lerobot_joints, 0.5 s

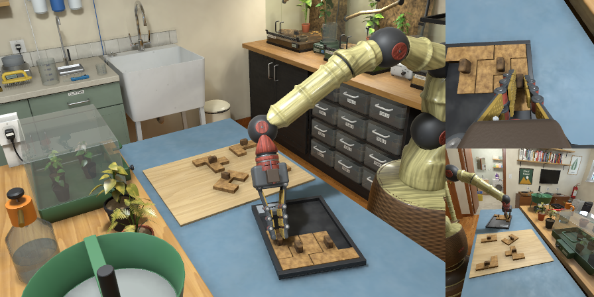R joints -22 -3 64 59 41 60 -103, 536 378 836, -13 56 -82, 97 24 1, 15. Torso joints 19. Base. Camera 560 1257 1524, 11 -89 -44, -99 -9 -6
{"j1.pos": -22.3, "j2.pos": -2.5, "j3.pos": 64.4, "j4.pos": 59.0, "j5.pos": 40.8, "j6.pos": 60.1, "j7.pos": -103.3, "grip.pos": 11, "t1.pos": 19.4, "forward.pos": 0.0, "left.pos": 0.0, "turn_left.pos": 0.0}

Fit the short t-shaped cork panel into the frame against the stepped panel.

{"j1.pos": -22.3, "j2.pos": -2.6, "j3.pos": 64.4, "j4.pos": 59.0, "j5.pos": 40.8, "j6.pos": 60.1, "j7.pos": -103.3, "grip.pos": 20, "t1.pos": 19.5, "forward.pos": 0.0, "left.pos": 0.1, "turn_left.pos": 0.0}
